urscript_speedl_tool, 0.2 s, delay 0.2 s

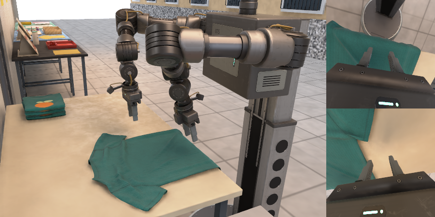R -127 501 1194, 7 100 3, -42 0 91, 46. L 116 515 1033, 25 96 12, 42 0 -91, 46. Base. Camera 583, 0 36 93, 100 -1 0

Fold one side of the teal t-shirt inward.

speedl(in_tool([0.128, 0.012, 0.017, 0.01, 0.06, -0.01]), a=5) # right
rq_move(148) # right
speedl(in_tool([0.018, -0.175, 0.013, 0.00, 0.00, 0.00]), a=5) # left
rq_move(148) # left
set_base([0.000, 0.000, 0.00])
